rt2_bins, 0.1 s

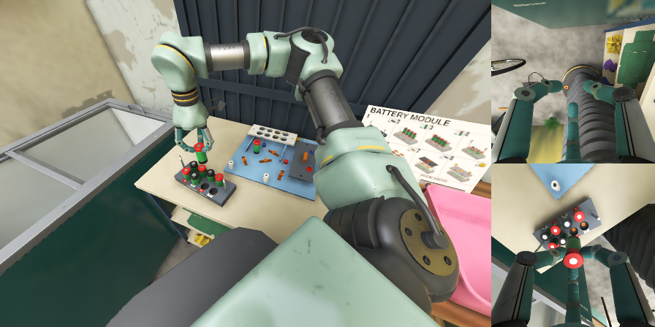R 487 -167 1051, 1 0 -100, -79 61 0, 25, tips 0 -20 145, 18 10 145, -18 11 145. L 392 330 1064, -1 0 -100, 83 -56 0, 39, tips 0 27 147, 24 -14 146, -24 -14 147. Base. Head -37 47. Camera 89 -47 1392, 54 -41 -73, -60 -80 0

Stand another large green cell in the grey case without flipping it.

0 128 130 119 128 128 130 236 128 128 128 128 128 128 128 128 128 128 128 128 128 128 128 185 128 128 128 128 128 128 128 128 128 128 128 128 128 128
